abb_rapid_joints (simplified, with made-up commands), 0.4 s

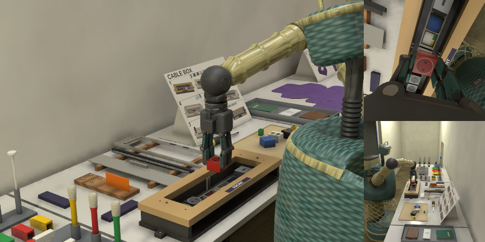R joints 133 27 75 126 125 75 -20, 464 35 130, -1 -1 -100, -95 -32 1, 44. Torso joints 367. Base. Camera -621 964 698, 77 -57 -30, -60 -80 -2
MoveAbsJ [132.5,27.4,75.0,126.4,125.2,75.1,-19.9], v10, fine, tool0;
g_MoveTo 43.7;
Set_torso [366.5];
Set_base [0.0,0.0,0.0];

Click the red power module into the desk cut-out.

MoveAbsJ [130.3,24.5,71.8,128.6,120.8,69.4,-13.6], v150, fine, tool0;
g_MoveTo 34.5;
Set_base [0.1,0.0,0.0];
